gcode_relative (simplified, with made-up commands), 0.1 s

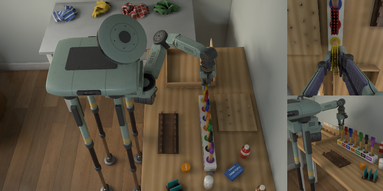R 578 77 188, 1 0 -100, -100 0 -1, 13. Base. Camera 363 -1213 1680, -8 63 -77, 100 3 -7

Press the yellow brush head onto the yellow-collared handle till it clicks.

G91 G1 X0.0 Y0.0 Z0.0 A0.0 B0.0 C0.0 S26.4
